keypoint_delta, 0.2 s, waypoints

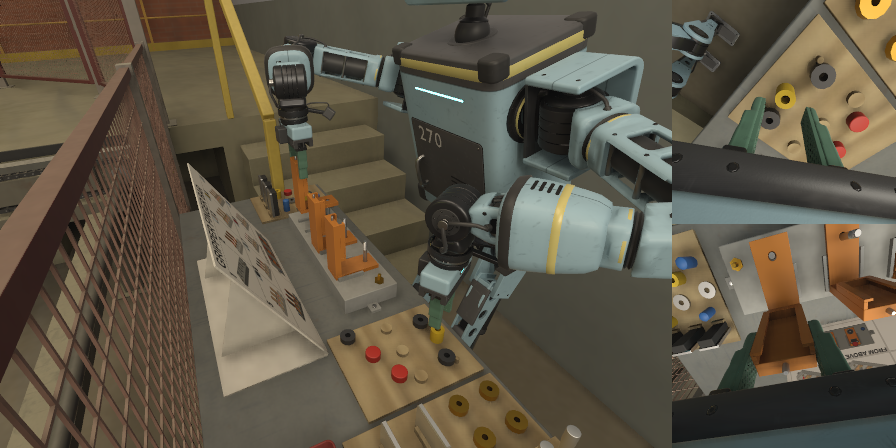R -106 346 833, 0 100 0, 40 0 -92, 50. L 169 480 464, 1 100 0, -60 0 -80, 39. Base. Camera 546, -2 52 85, 100 4 0

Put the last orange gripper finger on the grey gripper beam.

R500523500504500491496501509 L500500500 B500500500
